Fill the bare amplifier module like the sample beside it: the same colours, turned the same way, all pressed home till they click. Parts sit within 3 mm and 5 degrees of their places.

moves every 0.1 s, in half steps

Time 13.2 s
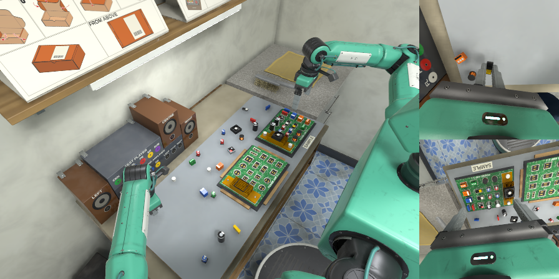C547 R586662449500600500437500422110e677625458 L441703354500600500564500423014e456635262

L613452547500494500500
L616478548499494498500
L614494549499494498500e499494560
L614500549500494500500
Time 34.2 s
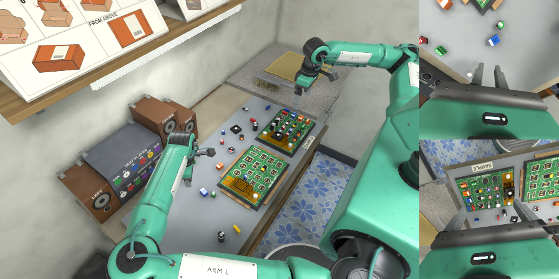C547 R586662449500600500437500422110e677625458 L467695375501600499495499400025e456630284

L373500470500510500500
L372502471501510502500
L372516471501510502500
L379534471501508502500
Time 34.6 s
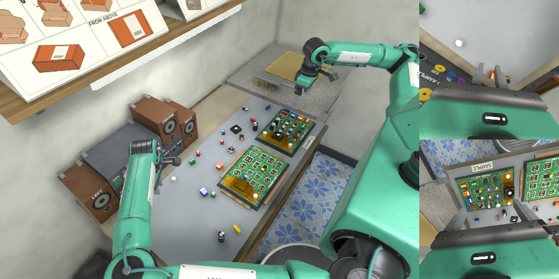C547 R586662449500600500437500422110e677625458 L439698369501600500487500401025e456632278

L402554477501506502500
L434560484499506503500
L467540491
L492514498
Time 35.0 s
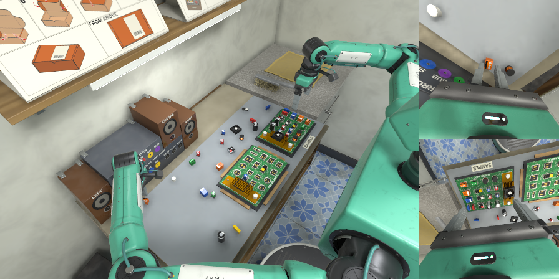C547 R586662449500600500438500422110e677625458 L426708367501600499484499401025e456637279

hold
hold
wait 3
L502498499
hold
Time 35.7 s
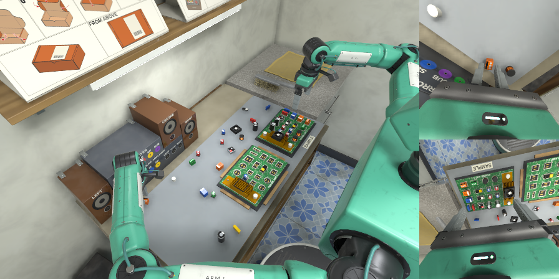C547 R586662449500600500437500422110e677625458 L426708367500600499484499401025e456637280

hold
hold
L503510498
L503522498
L503520496
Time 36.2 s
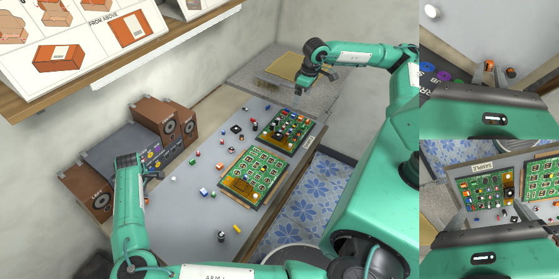C547 R586662449500600500437500422110e677625458 L427710367500600499484499401025e456638280

L501512497
L501506497
hold
hold
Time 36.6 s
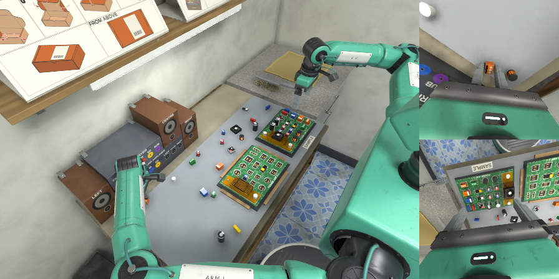C547 R586662449500600500437500422110e677625458 L427712367500600499484499401025e456639280

L502498499502500499475
hold
hold
hold
L506492499500502500500
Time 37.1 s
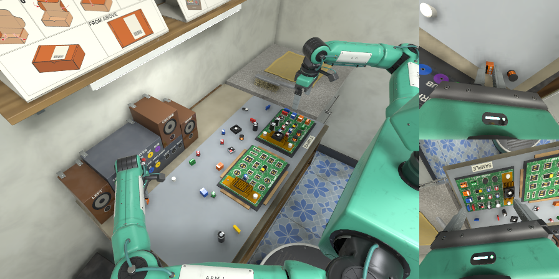C547 R586662449500600500437500422110e677625458 L427712367500600500484500401017e456639280

L530460504500514500500
L558426514500526500500e498462497
L592422522500540500500e498458508
L615438530500550500500
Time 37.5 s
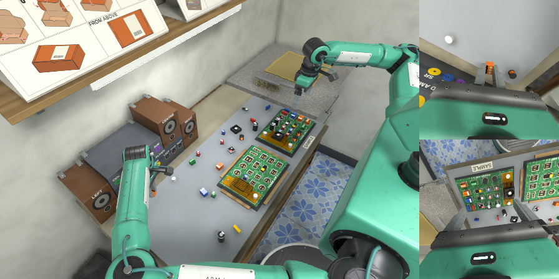C547 R586662449500600500437500422110e677625458 L439700370500600500466500406017e456633279

L625464531499554498500
L623488532499554498500
L623500532499554498500
L626500533500554500500
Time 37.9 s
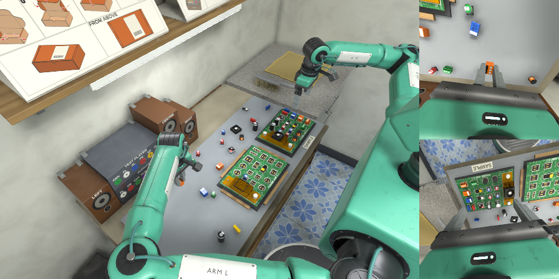C547 R586662449500600500437500422110e677625458 L465696377500600499431500427017e457631285

L628498532500554500500
L625498531499556498500
L623500532501556497500
L623500532502554499500e521498575
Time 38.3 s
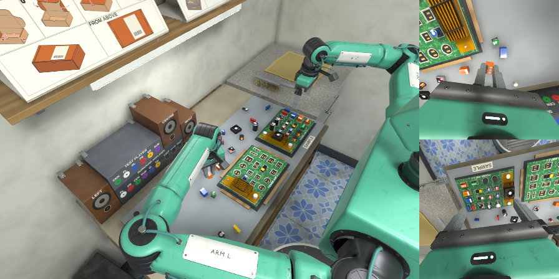C547 R586662449500600500437500422110e677625458 L493696385500600499407500462017e459632298

L622498530500554500500
L624498529500554500500
L625500531502554499500
L623498532502554499500
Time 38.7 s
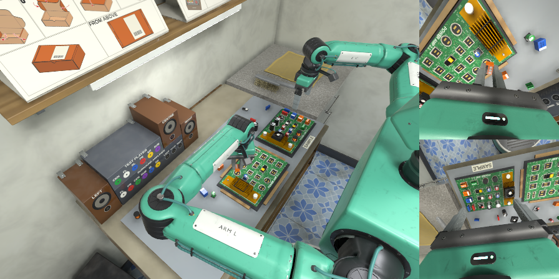C547 R586662449500600500437500422110e677625458 L520696392500600500400500503017e467631317

L622498530499554498500
L622498530499554498500
L623500532502554499500
L619508530502552499500
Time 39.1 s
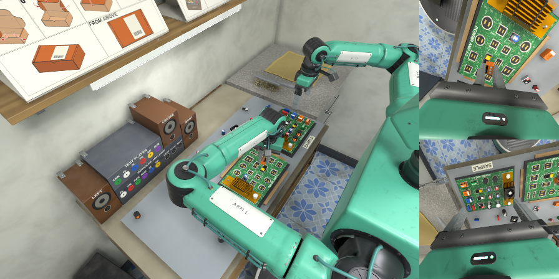C547 R586662449500600500437500422110e677624458 L547696400500600499410501543017e480632336

L595534523502540499500
L565554514502528499500
L531538506502514499500
L509512500
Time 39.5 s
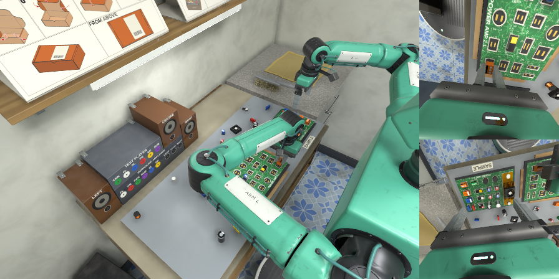C547 R586662449500600500438500422110e677624459 L563704404501600499422501562017e490637346

L498500497500500500500
L498498497
hold
L500506496
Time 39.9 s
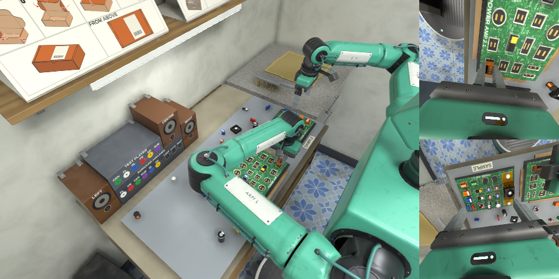C547 R586662449500600500438500422110e677624458 L562704404501600499422501563017e490637346

L497512495
L498512497
L499512498
L501524497
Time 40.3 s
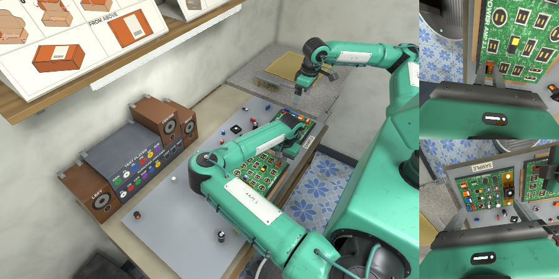C547 R586662449500600500437500422110e677624458 L562707403501600499422501562017e490639346

L501538497
L499540498
L499536498
L499522498
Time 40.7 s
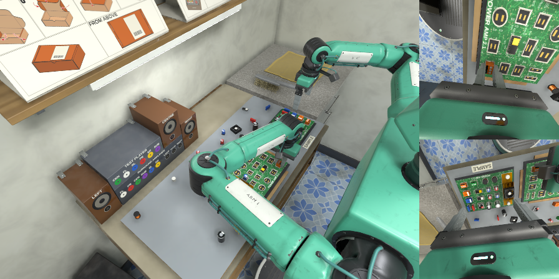C547 R586662448500600500438500422110e677624458 L562707403500600500422500563017e490639346

L498508497
L498506497
hold
hold
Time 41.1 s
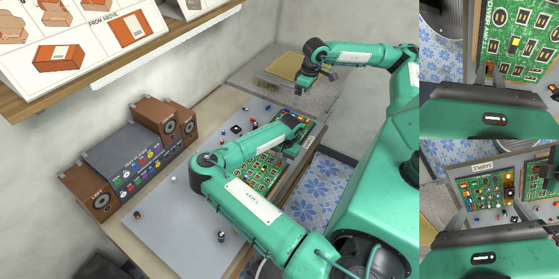C547 R586662449500600500437500422110e677625458 L562707403501600500422501563017e490639346

hold
R478526519500516500460 L499504498498500501512
R455556543500536500460 L499498498
R431568566500554500460 L499464498
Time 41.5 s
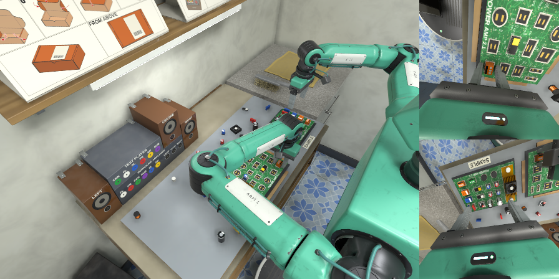C547 R583666452500600500431500428087e673625460 L562708403500600499422501563029e490639346

R417570581500566500466 L498424492
R411570586500572500500e414508527 L483408470502494499500
R412572588501572502500e408510524 L465408446500484500500
R410570589503572501500e403510519 L445412421500476500500
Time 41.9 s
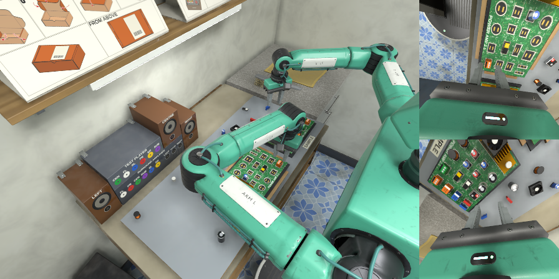C547 R563684473501600499403500475042e655627466 L558690398500600499419501558029e484629341

R409572592503574501500 L433420400500470500500
R408570590503574501500 L425452390500468500500
R413572587501570502500 L425484390498468501500
R430572568501556502500 L426498392497468499500e438494384
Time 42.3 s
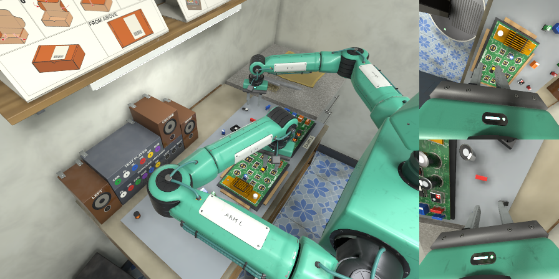C547 R545697490501600499403501523042e632632468 L545679379500600500409500541029e469623320

R453568547503540501500 L425500390499466498500
R479540523504522503500 L427500390500466500500
R494510506 L426500388498468501500
L427500390498468501500
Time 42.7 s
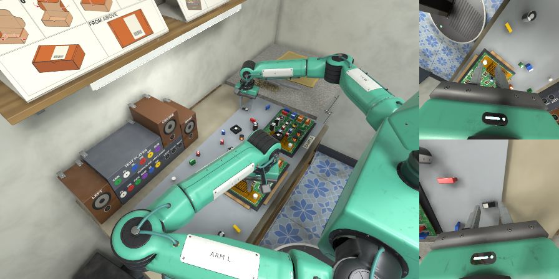C547 R537709499500600500411500546042e624636468 L526679353500600500401500514029e458623290

L426500392498468501500e484504340
L424500391498466501500e499502329
L426500395499468498500
L443502415499474498500
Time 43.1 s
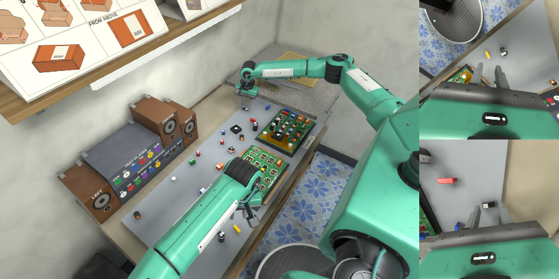C547 R537709499500600500411500546042e624636468 L510679331501600500400501490029e457624253

L462500441498482501500
L482500471
L493500492
hold
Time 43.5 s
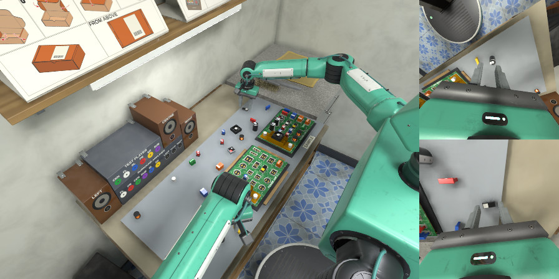C547 R537709499500600500411500546042e623636467 L504679323501600500402501482029e460626241

hold
R503506496
R503516498
R503516501
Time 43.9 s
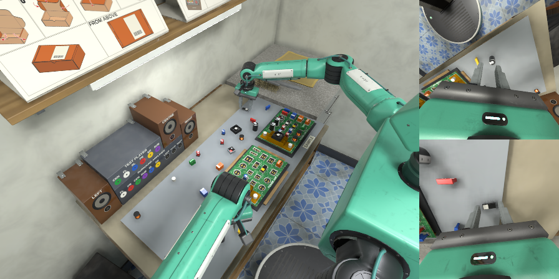C547 R537711499500600500411500546042e623637467 L504679323501600499402500482029e460626241

R500510500
hold
hold
hold
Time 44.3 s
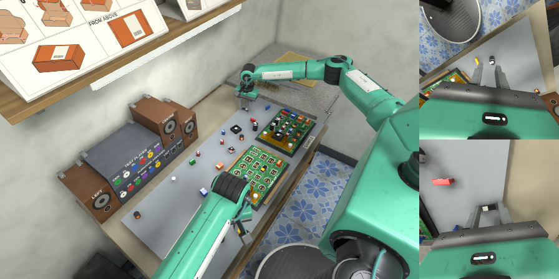C547 R537713499500600500411500546042e623638467 L504679323501600499402500482029e460626241

hold
R502498499499500498460
R502498499499500498460
R501498497500500500469
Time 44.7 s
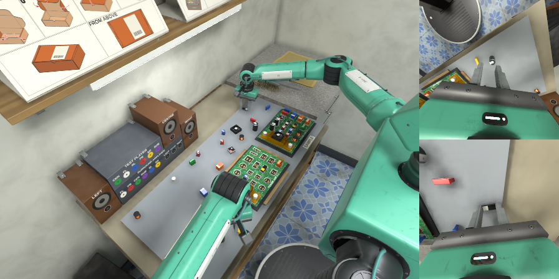C547 R537712499501600500411501546031e623638467 L504679323501600499402500482029e460626241

hold
R502492495500504500500
R501460470500516500500
R503428439500530500500
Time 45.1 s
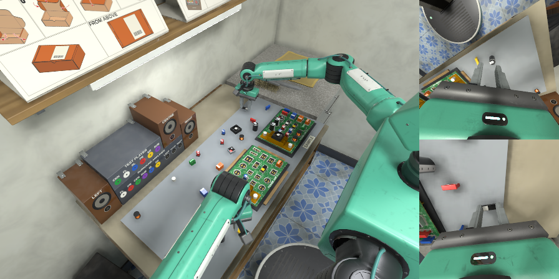C547 R537707495500600500416500554031e624637468 L504679323501600499402500482029e460626241

R503430407500548500500e527466503
R501454383500560500500e520474503
R501480374500566500500
R502496373497568499500
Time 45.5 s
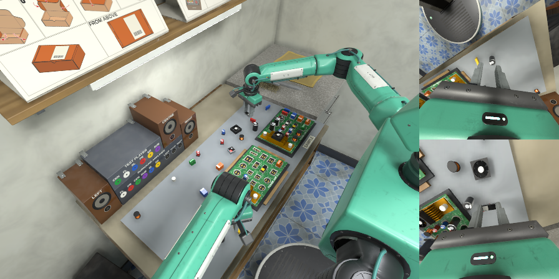C547 R537699470500600501448499585031e630631468 L504679323501600499402500482029e460625241

R502500373497568499500
R502498373498566501500
R502498373498566501500
R502500373497566499500e465500499
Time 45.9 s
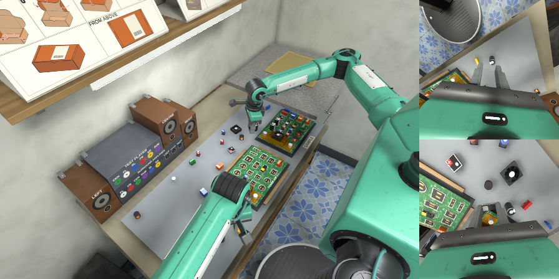C547 R537699443500600500495500600031e628631468 L504679323501600499402500482029e460626241

R502500373499566498500e454496496
R502500373500568500500e446500493
R503498375500568500500
R504502379497564499500
